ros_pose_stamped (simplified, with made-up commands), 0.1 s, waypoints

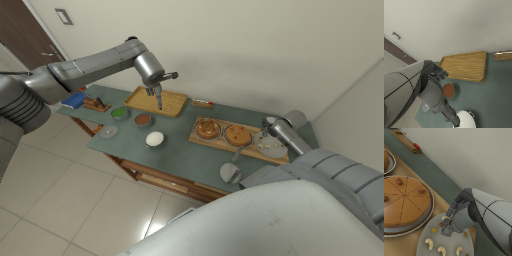R 338 -630 881, -7 5 -100, 82 -56 -8, 0, tips 18 40 122, 19 62 123, 7 48 68, -11 46 60. L 663 -121 1090, 0 0 -100, -100 0 0, 104, tips 9 10 133, 25 -112 135, 7 -113 135, -11 -113 131. Base. Camera 121 -38 1504, 56 -29 -78, -46 -89 0
right_pose: {position: {x: 0.3384, y: -0.6304, z: 0.8807}, orientation: {x: -0.883, y: -0.468, z: 0.020, w: 0.037}}
right_gripper: {position: 0.0000}
right_thumb: {thumb_x: 0.0178, thumb_y: 0.0395, thumb_z: 0.1224}
right_index: {index_x: 0.0193, index_y: 0.0616, index_z: 0.1228}
right_middle: {middle_x: 0.0073, middle_y: 0.0477, middle_z: 0.0684}
right_ring: {ring_x: -0.0107, ring_y: 0.0464, ring_z: 0.0604}
left_pose: {position: {x: 0.6631, y: -0.1213, z: 1.0898}, orientation: {x: -0.707, y: 0.707, z: 0.001, w: 0.000}}
left_gripper: {position: 0.1037}
left_thumb: {thumb_x: 0.0088, thumb_y: 0.0099, thumb_z: 0.1331}
left_index: {index_x: 0.0249, index_y: -0.1125, index_z: 0.1348}
left_middle: {middle_x: 0.0065, middle_y: -0.1126, middle_z: 0.1353}
left_ring: {ring_x: -0.0114, ring_y: -0.1132, ring_z: 0.1313}
base: {forward: 0.0000, left: 0.0000, turn_left: 0.000}

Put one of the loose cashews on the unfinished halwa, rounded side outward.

right_pose: {position: {x: 0.3964, y: -0.5925, z: 0.8818}, orientation: {x: -0.877, y: -0.479, z: 0.016, w: 0.032}}
right_gripper: {position: 0.0003}
right_thumb: {thumb_x: 0.0188, thumb_y: 0.0452, thumb_z: 0.1204}
right_index: {index_x: 0.0191, index_y: 0.0575, index_z: 0.1215}
right_middle: {middle_x: 0.0073, middle_y: 0.0478, middle_z: 0.0684}
right_ring: {ring_x: -0.0107, ring_y: 0.0465, ring_z: 0.0604}
left_pose: {position: {x: 0.6634, y: -0.1215, z: 1.0905}, orientation: {x: -0.707, y: 0.707, z: 0.001, w: 0.000}}
base: {forward: 0.0000, left: 0.0001, turn_left: 0.000}
